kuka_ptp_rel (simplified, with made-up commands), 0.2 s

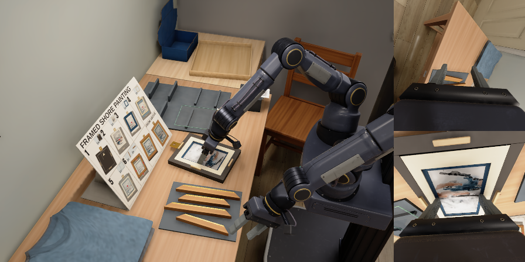R joints -37 66 -7 78 -40 39 71, 550 79 33, 34 -5 -94, 14 99 -1, 94. L joints -17 -14 -62 127 140 -14 97, 317 501 177, 52 27 -81, 71 38 59, 59. Torso joints 467. Base. Camera 256 1134 1080, 23 -73 -65, -95 -31 1

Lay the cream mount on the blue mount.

R: PTP_REL {A1 0.18, A2 -0.08, A3 0.16, A4 0.02, A5 0.09, A6 -0.05, A7 -0.14}
R: GRIP(84.1)
L: PTP_REL {A1 0.03, A2 0.01, A3 0.05, A4 0.01, A5 -0.01, A6 0.00, A7 0.03}
